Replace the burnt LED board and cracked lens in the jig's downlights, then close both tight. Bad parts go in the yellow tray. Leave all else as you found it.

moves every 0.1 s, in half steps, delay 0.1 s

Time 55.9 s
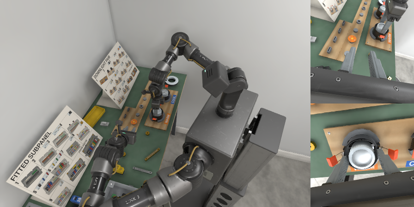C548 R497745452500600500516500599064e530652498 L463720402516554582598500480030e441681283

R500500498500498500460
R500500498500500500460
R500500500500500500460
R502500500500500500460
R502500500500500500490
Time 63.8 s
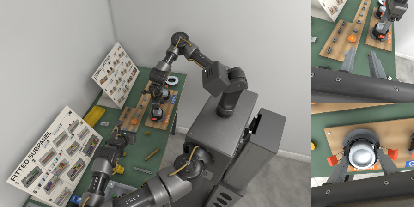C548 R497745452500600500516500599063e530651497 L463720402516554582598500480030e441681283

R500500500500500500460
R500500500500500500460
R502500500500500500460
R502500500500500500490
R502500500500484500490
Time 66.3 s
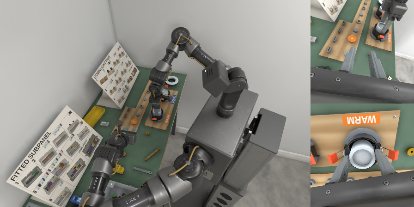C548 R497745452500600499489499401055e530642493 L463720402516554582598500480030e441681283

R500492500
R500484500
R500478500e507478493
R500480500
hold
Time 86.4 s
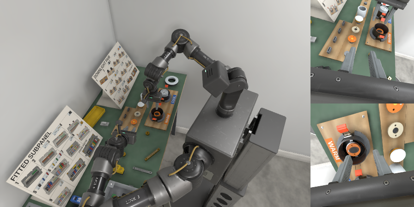C548 R494738453500600500404499528047e531646496 L463719402516554582598500480030e441681283

R518510499
hold
hold
hold
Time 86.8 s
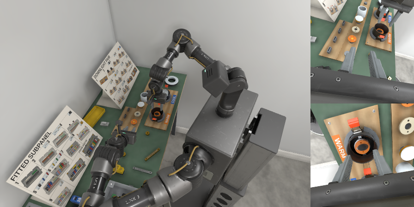C548 R497739452500600500404500528047e532647497 L463720402516554582598500480030e441681283

hold
R500516500
R500532498
R500538498
R500534500
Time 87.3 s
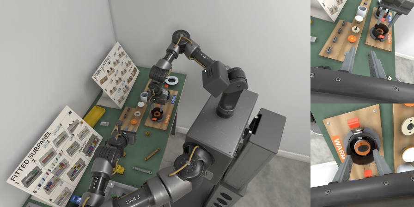C548 R497743452500600500404500528047e530650497 L463720402516554582598500480030e441681283

R500530500
R500530500
R500530500
R500526500
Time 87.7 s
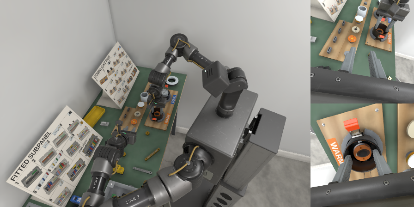C548 R497750452501600500404500528047e529655497 L463720402516554582598500480030e441681283

R500518500
R500506500
hold
R500498500500500500497
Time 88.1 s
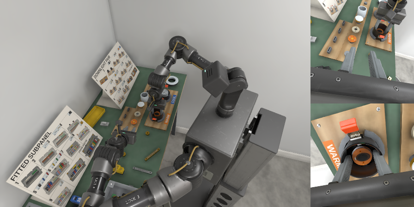C548 R497753452500600500404500528047e528657497 L463720402516554582598500480030e441681283

R500500500
R500500500500500500497
R502500500500500500497
hold
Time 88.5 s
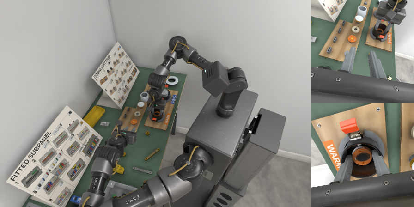C548 R497753452501600500404501528041e528657497 L463720402516554582598500480030e441681283

R500500500500500500497
hold
R500500500500500500497
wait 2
R500486500
R500470500
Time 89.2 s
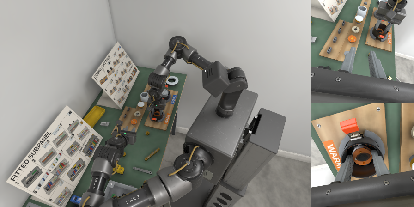C548 R497752452501600500404501528041e528657497 L463720402516554582598500480030e441681283

R500448500e512456498
R502434500e517444497
R502432500500498502500
R500442500
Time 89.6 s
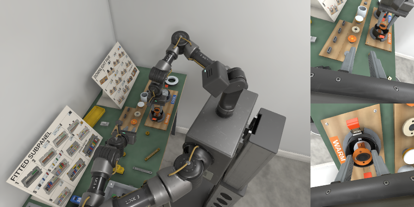C548 R497740452500600500404500528041e531647497 L463719402516554582598500480030e441681283

R500464500
hold
hold
hold
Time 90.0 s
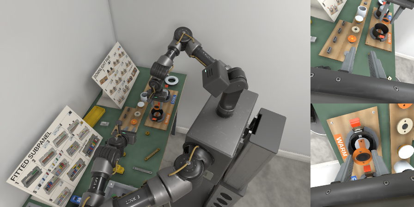C548 R497736452499600500404499527041e533644497 L463720402516554582598500480030e441681283

hold
B500500501
B500500510
B501500527
L499500496 B502500545
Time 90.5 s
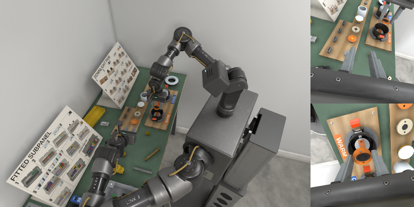C548 R496736451499600500403500525041e528644495 L462720400515555582598500482030e444681279

R497498495 B502500557
B502500561
B502500558
B501500548
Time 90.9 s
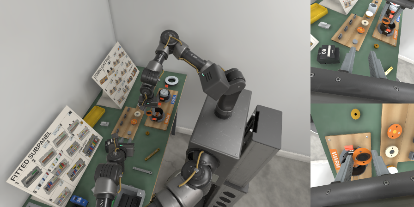C548 R482735436500600500400500509041e506644485 L458720380501554584600500499030e462681257

B501500534
B501500516
R501500504 L499500504
hold
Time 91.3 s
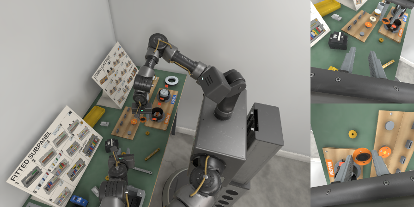C548 R477735428500600500400500500041e499644481 L457720370494554584600500508030e469681250

hold
hold
hold
hold
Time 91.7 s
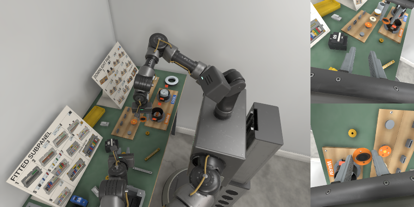C548 R477735428500600500400500501041e499644481 L457720371494554584600500507030e468681250

hold
hold
R478500509506490503500
R453500519509480505500
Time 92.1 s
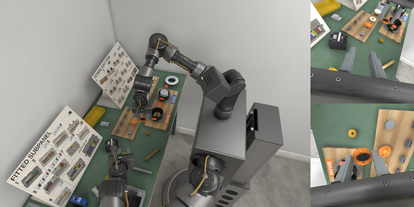C548 R477735429499600500400499500041e499644480 L457720371494554584600500507030e468681250

R424502531515468510500e494472463
R407502538520460513500e491468454
R394500542522454516500e487480453
R392498542522452516500e483504467
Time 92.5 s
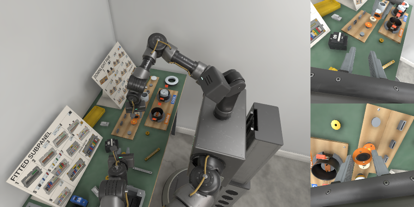C548 R461736435492599510403494476041e497640473 L457720371494554584600500507030e468681250

R388500545524452518500
R390500544524452518500
R388500543524452518500
R388500541524452518500
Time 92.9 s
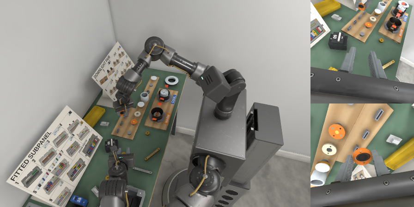C548 R439736444476595520417491445041e494642467 L457720371494554584600500507030e468681250

R388500541524452518500
R389498539524450518500e486540500
R391498538522452516500e486554510
R399500537520456515500e488552510
